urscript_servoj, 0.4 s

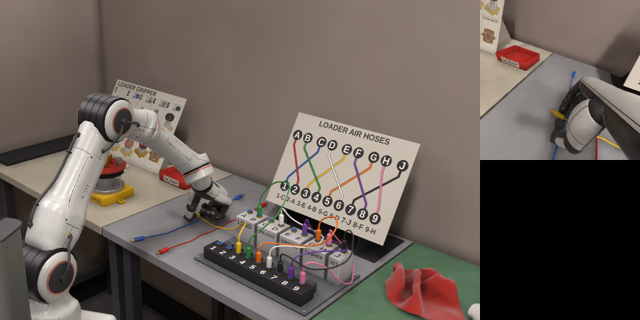R joints 19 31 99 -128 -20 160, 744 -135 -1, 12 35 -93, 89 -45 -6, 7, tips 24 46 154, 25 87 157, 9 62 105, -14 58 94, -30 55 85. Torso joints 467. Base. Camera -938 -658 890, 91 21 -36, 23 -97 2
servoj([0.3348, 0.5460, 1.7311, -2.2418, -0.3480, 2.7887])
rq_move(242)
set_thumb([0.024, 0.046, 0.154])
set_index([0.025, 0.087, 0.157])
set_middle([0.009, 0.062, 0.105])
set_ring([-0.014, 0.058, 0.094])
set_little([-0.030, 0.055, 0.085])
set_torso([0.467])
set_base([0.000, 0.000, 0.0000])

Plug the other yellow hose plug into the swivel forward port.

servoj([0.3358, 0.5461, 1.7306, -2.2454, -0.3517, 2.7954])
rq_move(253)
set_thumb([0.024, 0.050, 0.154])
set_index([0.026, 0.083, 0.157])
set_base([0.000, 0.000, 0.0001])
